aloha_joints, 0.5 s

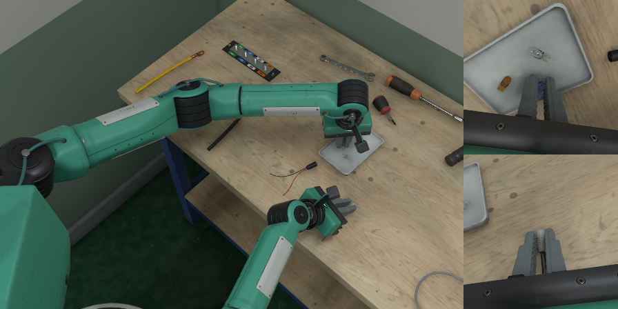R joints 70 -18 -88 47 -155 42 59, 743 308 18, 71 41 -57, 50 -87 0, 11. L joints 69 38 -56 51 -122 96 -81, 748 487 26, -1 11 -99, -100 -5 0, 9. Torso joints 609. Camera 565 -329 1225, -7 55 -83, 100 0 -8
[1.205, 0.671, -0.974, 0.892, -2.132, 1.678, -1.414, 0.08, 1.225, -0.317, -1.544, 0.813, -2.700, 0.741, 1.029, 0.10, 0.609]

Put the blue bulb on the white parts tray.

[1.197, 0.664, -0.976, 0.880, -2.132, 1.667, -1.407, 0.21, 1.225, -0.317, -1.544, 0.813, -2.700, 0.741, 1.029, 0.00, 0.609]
